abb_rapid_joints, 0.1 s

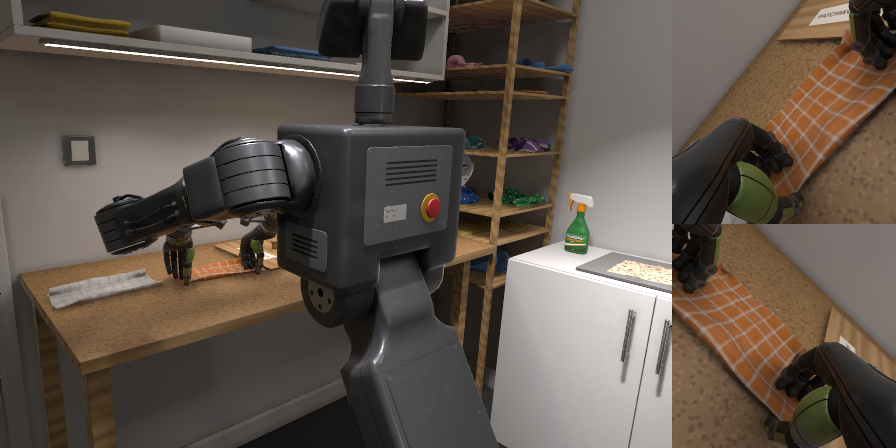R joints 42 16 -36 79 19 -72 27, 612 -126 15, 1 1 -100, 100 9 1, 30, tips 15 24 124, 21 69 125, 4 69 125, -12 69 122, -28 71 110. L joints 68 19 -79 63 53 -49 28, 642 61 15, 1 -1 -100, -92 38 -1, 30, tips 15 -24 125, 21 -69 126, 4 -69 125, -13 -69 122, -28 -72 110. Torso joints 463. Base. Camera -555 579 453, 73 -64 -22, -65 -76 3
T_ROB_R: MoveAbsJ [42.1,15.9,-36.5,79.5,19.2,-72.4,27.3], vmax, fine, tool0;
T_ROB_R: g_MoveTo 30.5;
T_ROB_R: Set_thumb [15.2,23.7,124.3];
T_ROB_R: Set_index [21.1,69.4,125.2];
T_ROB_R: Set_middle [3.8,69.0,124.9];
T_ROB_R: Set_ring [-12.3,69.5,121.7];
T_ROB_R: Set_little [-27.9,71.5,109.7];
T_ROB_L: MoveAbsJ [67.9,18.8,-79.1,63.4,52.9,-49.0,28.3], vmax, fine, tool0;
T_ROB_L: g_MoveTo 30.2;
T_ROB_L: Set_thumb [14.9,-23.8,124.8];
T_ROB_L: Set_index [21.0,-68.6,125.7];
T_ROB_L: Set_middle [4.0,-69.3,125.4];
T_ROB_L: Set_ring [-12.9,-69.2,121.6];
T_ROB_L: Set_little [-28.0,-71.7,109.6];
Set_torso [462.9];
Set_base [0.0,0.0,0.0];

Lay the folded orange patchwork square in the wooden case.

T_ROB_R: MoveAbsJ [41.9,15.8,-36.6,78.8,19.2,-72.1,27.2], vmax, fine, tool0;
T_ROB_R: g_MoveTo 12.1;
T_ROB_R: Set_thumb [15.2,28.6,124.3];
T_ROB_R: Set_index [21.1,65.5,125.2];
T_ROB_R: Set_middle [3.8,65.5,124.9];
T_ROB_R: Set_ring [-12.3,65.2,121.7];
T_ROB_R: Set_little [-27.9,67.2,109.6];
T_ROB_L: MoveAbsJ [67.5,18.7,-79.3,62.9,52.9,-48.7,28.0], vmax, fine, tool0;
T_ROB_L: g_MoveTo 18.3;
T_ROB_L: Set_thumb [14.9,-30.8,124.8];
T_ROB_L: Set_index [21.0,-62.9,125.7];
T_ROB_L: Set_middle [4.0,-64.3,125.5];
T_ROB_L: Set_ring [-12.9,-64.9,121.6];
T_ROB_L: Set_little [-27.0,-66.7,109.6];
Set_base [0.1,-0.2,0.0];
